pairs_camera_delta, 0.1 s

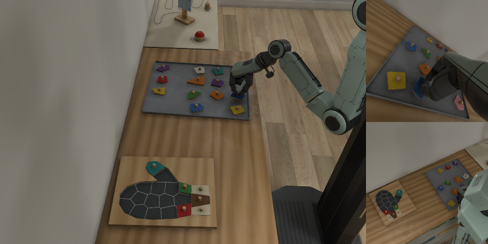R 238 -133 1568, -4 71 71, -95 -24 19, 1, tips 19 41 149, 22 68 150, 8 53 86, -13 49 76. Base. Camera 1046, 1 -72 -70

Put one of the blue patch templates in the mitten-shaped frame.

position x=-12 y=+9 z=-30 rotation rx=-0.2 ry=-1.5 rz=-1.4 grip=-1 thumb thumb_x=+0 thumb_y=+2 thumb_z=+0 index index_x=+0 index_y=-3 index_z=-1 middle middle_x=+0 middle_y=+0 middle_z=+0 ring ring_x=+0 ring_y=+0 ring_z=+0 | base forward=+0 left=+0 turn_left=+0.0
